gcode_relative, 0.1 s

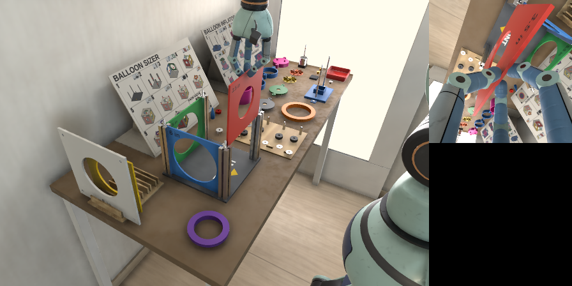R 403 -104 362, 4 0 -100, 100 -2 4, 10, tips 0 -7 146, 13 9 147, -14 9 147. Base. Camera 101 562 690, 41 -68 -60, -86 -51 0

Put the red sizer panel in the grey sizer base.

G91 G1 X0.1 Y0.1 Z-1.9 A0.0 B0.0 C0.0 S0.0
